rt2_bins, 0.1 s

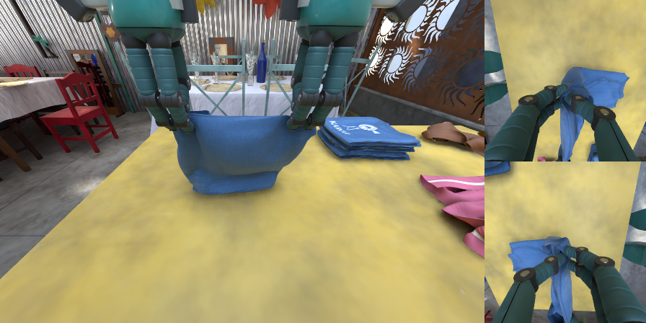R 418 -82 978, 7 2 -100, -100 1 -7, 0, tips 0 -7 146, 12 6 146, -12 5 147. L 417 87 977, 6 0 -100, 100 -1 6, 0, tips 0 6 146, 12 -3 147, -12 -7 148. Base. Head 0 35. Camera 199 0 1057, 82 0 -57, 0 -100 0

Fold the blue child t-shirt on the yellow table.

0 128 128 128 128 128 128 255 128 128 128 128 128 128 128 128 128 128 128 128 128 128 128 255 128 128 128 128 128 128 128 128 128 112 128 128 128 128
